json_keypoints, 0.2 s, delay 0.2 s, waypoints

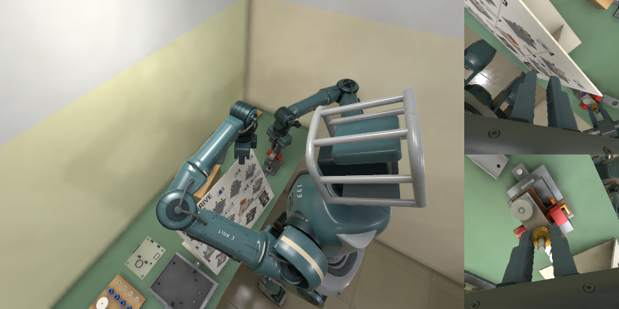R 346 -209 137, 1 1 -100, -97 23 0, 19. L 345 49 331, 0 0 -100, 62 -79 0, 14. Base. Camera 66 405 958, 40 -44 -80, -75 -66 -1
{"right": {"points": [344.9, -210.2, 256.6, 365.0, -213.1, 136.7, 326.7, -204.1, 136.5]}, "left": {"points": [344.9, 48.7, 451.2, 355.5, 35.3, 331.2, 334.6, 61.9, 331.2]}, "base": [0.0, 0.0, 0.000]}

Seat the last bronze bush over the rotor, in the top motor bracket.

{"right": {"points": [345.6, -210.6, 253.6, 369.9, -214.3, 133.6, 321.9, -203.0, 133.6]}, "left": {"points": [345.0, 48.8, 451.4, 355.6, 35.5, 331.4, 334.7, 62.0, 331.4]}, "base": [-0.1, 0.1, 0.000]}
